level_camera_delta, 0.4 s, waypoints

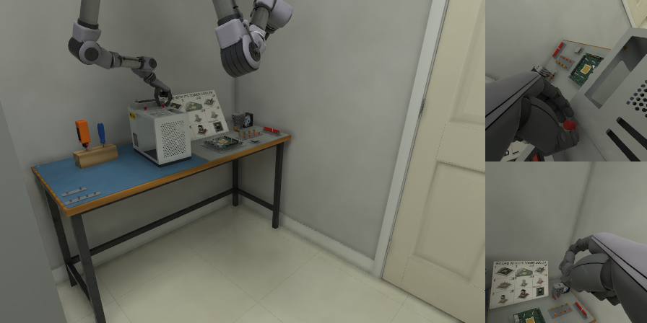R 33 22 1319, -43 79 43, 2 -47 88, 0, tips 33 78 95, 26 110 121, 5 40 64, -11 38 58, -27 36 55. L -419 331 1584, -11 98 14, -87 -3 -49, 20, tips 15 -29 124, 22 -64 125, 5 -65 125, -11 -40 66, -27 -37 59. Base. Camera 1353, 0 38 92, 100 -1 0

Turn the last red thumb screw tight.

Rt500500500i500500500m500500500r500500500l500499501 L500500501500500500492t500496500i500504500m500505500r500500500l500500499 B500500500
